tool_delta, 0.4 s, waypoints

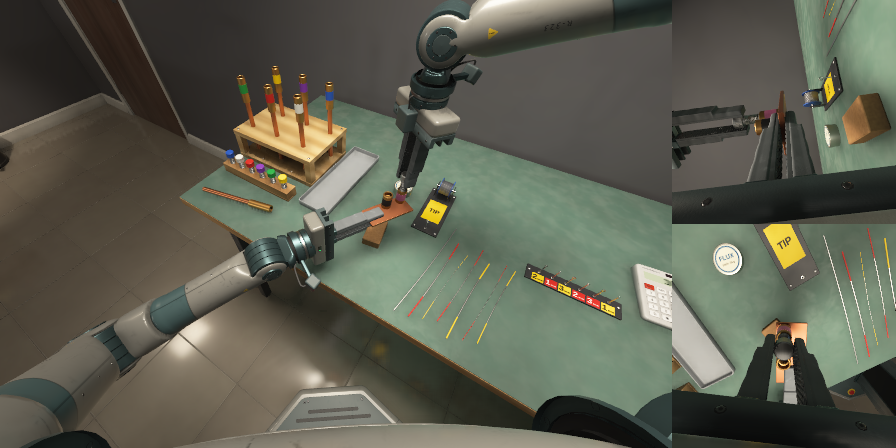R 151 389 440, -1 100 -1, 32 0 -95, 23. L 91 465 395, 89 1 45, -1 100 -1, 6. Camera 579, 0 78 62, 100 0 0

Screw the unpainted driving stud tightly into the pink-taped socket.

R500500500500499548511 L501499500501500500494
